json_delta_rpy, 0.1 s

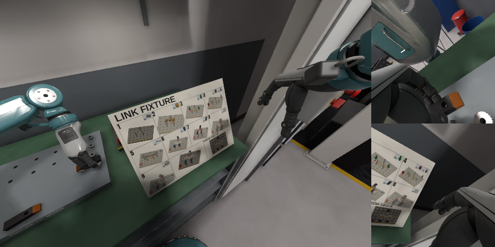R 406 -208 278, 0 0 -100, 100 0 0, 96, tips 15 -12 123, 21 106 124, 4 106 125. L 368 340 88, 0 0 -100, 71 71 0, 20, tips 15 -28 124, 21 -61 125, 4 -65 125. Base. Camera 162 2 476, 72 2 -69, 3 -100 0

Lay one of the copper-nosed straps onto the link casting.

{"left": {"position": {"x": 12.6, "y": -2.6, "z": 2.6}, "rotation": {"roll": 0.0, "pitch": 0.1, "yaw": 4.1}, "grip": 0.06}}
